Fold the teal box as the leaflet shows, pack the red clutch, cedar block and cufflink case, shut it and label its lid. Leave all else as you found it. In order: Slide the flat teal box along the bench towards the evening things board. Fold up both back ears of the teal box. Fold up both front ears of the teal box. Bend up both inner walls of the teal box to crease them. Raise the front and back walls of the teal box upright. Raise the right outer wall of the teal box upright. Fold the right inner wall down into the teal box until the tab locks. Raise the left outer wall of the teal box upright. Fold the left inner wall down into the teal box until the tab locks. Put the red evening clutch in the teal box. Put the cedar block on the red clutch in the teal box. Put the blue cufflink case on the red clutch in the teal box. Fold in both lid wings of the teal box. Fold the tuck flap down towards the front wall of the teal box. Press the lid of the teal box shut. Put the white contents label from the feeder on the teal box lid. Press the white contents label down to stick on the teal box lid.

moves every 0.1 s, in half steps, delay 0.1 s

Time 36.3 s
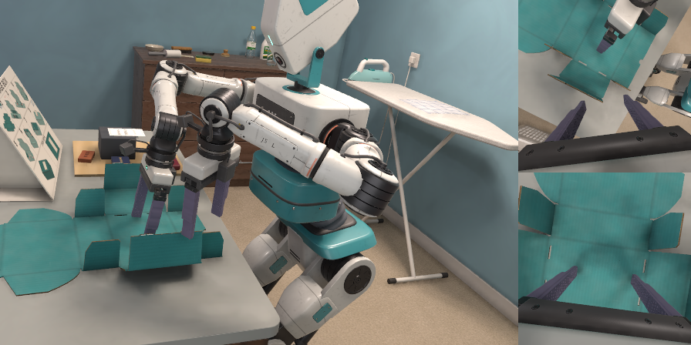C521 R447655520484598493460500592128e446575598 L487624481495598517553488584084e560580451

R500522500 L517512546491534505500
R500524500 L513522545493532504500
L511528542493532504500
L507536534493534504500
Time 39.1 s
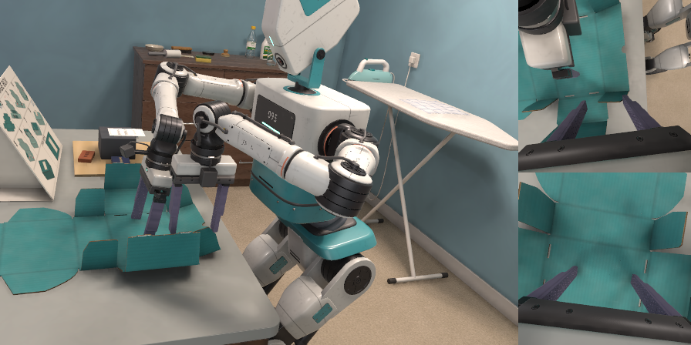C521 R447655520483598493461500592128e446576597 L480635493494600505592503539085e549583453

L423510465497500508500e465494512
L428524468494500511500
L442534472492500515500
L452540476492500515500
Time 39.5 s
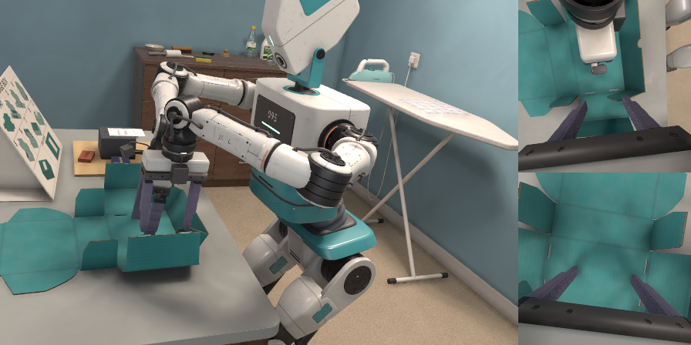C521 R447655520483598493461500592128e446576597 L465633487491599504592507539084e540581457

L467544481494500514500
L477538486494500511526
L468502483497500500500
L452468476500502492540
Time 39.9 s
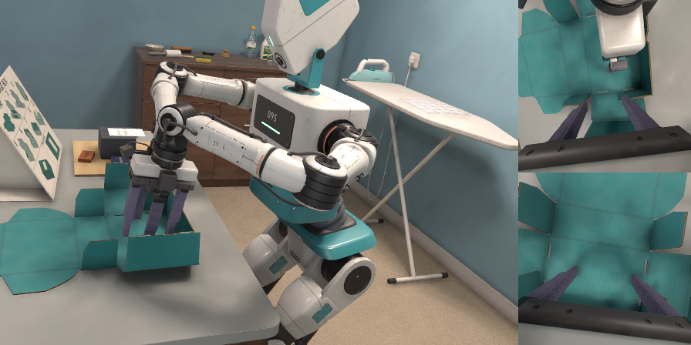C521 R447655520483598493461500592128e446576597 L457636483483599501591515539083e538583457

L428474468503502492540
L424512466505500488540
L447558477505500488540
L478582490503500489540
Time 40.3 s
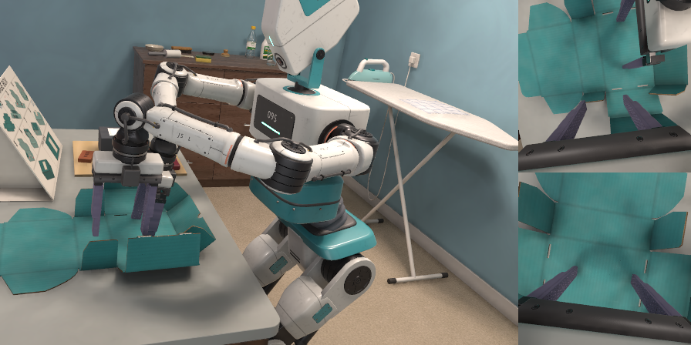C521 R447655520484598493461500592128e446576597 L443635477493600505592504539098e523581466

L495560494e488518508
L496524498
L497504497500500500500
hold
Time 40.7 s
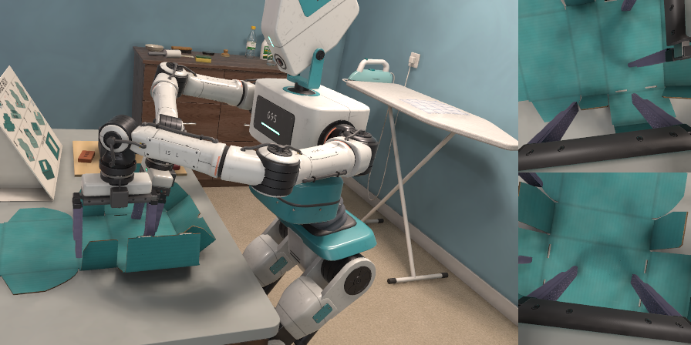C521 R447655520484598493461500592128e446576597 L442645477497600506592500539128e518585470

hold
hold
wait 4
L500504500
hold
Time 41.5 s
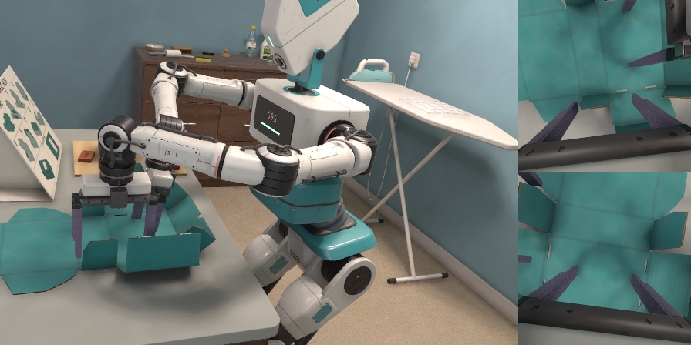C521 R447655520484598493461500592128e446576597 L442645477497600507592500539128e518585470

hold
hold
L512498505
L528492513
L535482515
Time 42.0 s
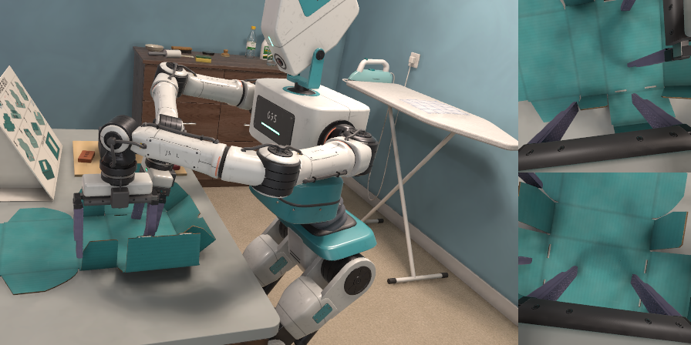C521 R447655520484598493461500592128e446576597 L443644477497600506592500539128e519585469

L539478516
L539478516503500492500
L541478519505500488500
L546482521508502482500
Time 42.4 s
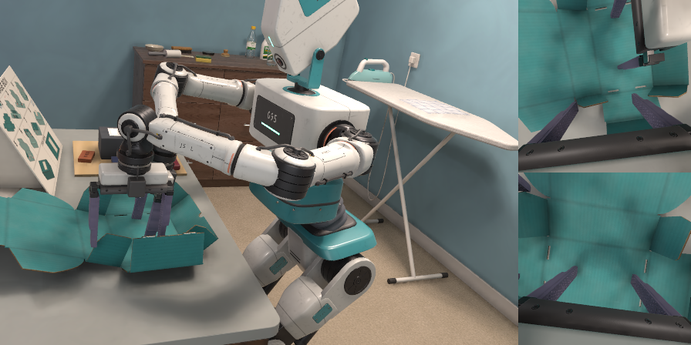C521 R448655520484598493460500592128e446576597 L450639480496600506592501540128e525583464

L547486519510502478500
L548494521511500477500
L548502521510500478500
L550514520507502481500e506500495
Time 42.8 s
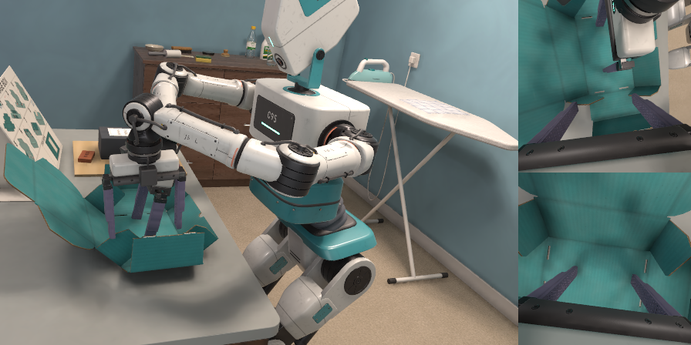C521 R448655520484598493460500592128e446576597 L458633484506599511591490540128e526581464

L549524518507502483500e513496491
L544536516503500489500e525498486
L540546515502500496500e534510480
L531548510499500501500
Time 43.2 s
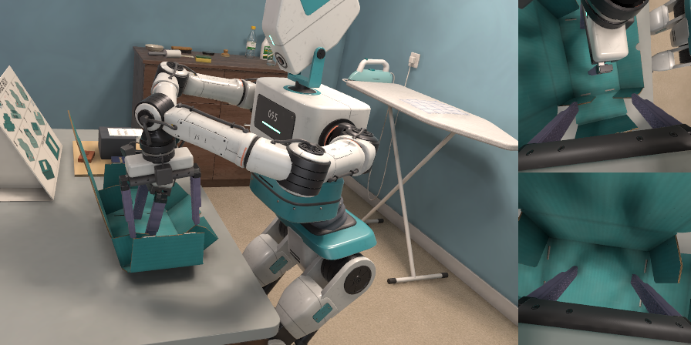C521 R448655520484598493460500592128e446576597 L467633488511599513591485539127e532580461

L517544507497500503500
L497538500496500504500
L482534492495500510500
L471532486494498514500
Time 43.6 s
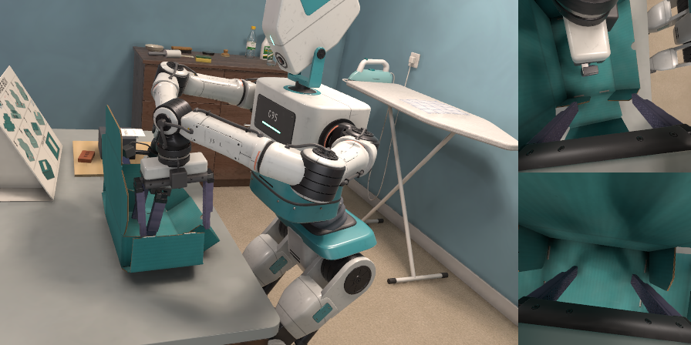C521 R448655520483598493460500592128e446576597 L472635490507599511592489538128e537580458

L465530483492498515500
L464532484492498515500
L467534484492498515474
L479540489
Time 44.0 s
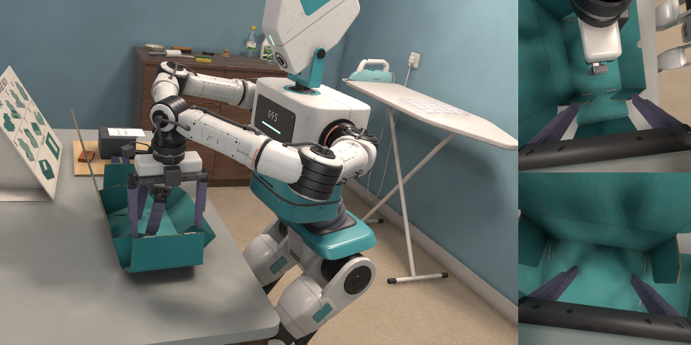C521 R448655520483598493460500592128e446576597 L466634488502600509592495539127e535580459

L490544495495500507460
L497550497496500504460
L500552497496500504460
L500550497497500503464
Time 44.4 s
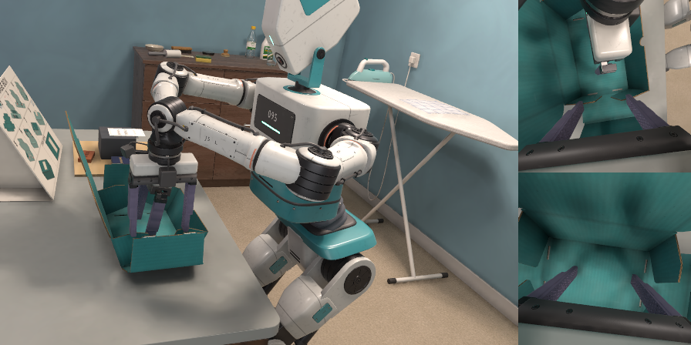C521 R448655520484598493460500592128e446576597 L463635487499600508592498539090e535580459

L503546497
L503538497
hold
hold
